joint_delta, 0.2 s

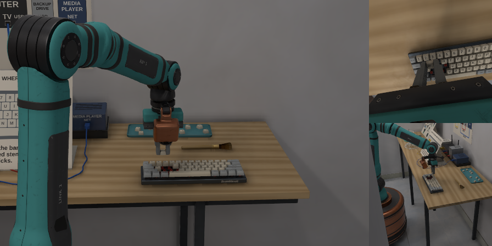R joints -19 1 112 0 66 148, 612 188 832, 0 0 -100, 77 -63 0, 17. Base. Camera -563 -982 1486, 69 64 -33, 68 -73 1

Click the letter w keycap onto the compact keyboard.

R505490517498497525495 B500500500
